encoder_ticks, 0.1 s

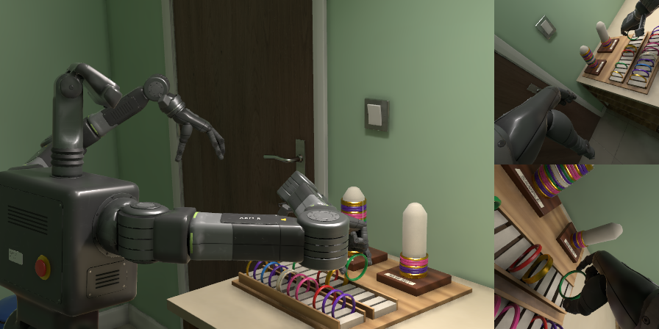R joints 92 56 -84 106 -138 95 -128, 542 -366 105, -9 -44 -89, 97 -25 2, 42, tips 16 8 124, 15 86 125, 7 44 64, -10 41 58, -21 40 52. L joints 105 39 -66 84 92 -83 4, 565 155 295, 0 -1 -100, -73 68 0, 96, tips 15 12 123, 21 -106 124, 4 -106 125, -13 -107 122, -28 -104 102. Torso joints 215. Base. Camera -743 -1186 691, 73 65 -22, 66 -75 -3
3091,2689,1092,3255,478,3124,597,42,16,8,124,15,86,125,7,44,64,-10,41,58,-21,40,52,3248,2495,1300,3005,3090,1104,2095,96,15,12,123,21,-106,124,4,-106,125,-13,-107,122,-28,-104,102,215,0,0,2048

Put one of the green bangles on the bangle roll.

3116,2727,1156,3247,558,3090,605,26,15,20,124,15,74,125,7,44,63,-10,41,58,-21,40,52,3248,2495,1300,3004,3090,1105,2095,96,15,12,123,21,-106,124,4,-106,125,-13,-107,122,-28,-104,102,215,0,0,2048
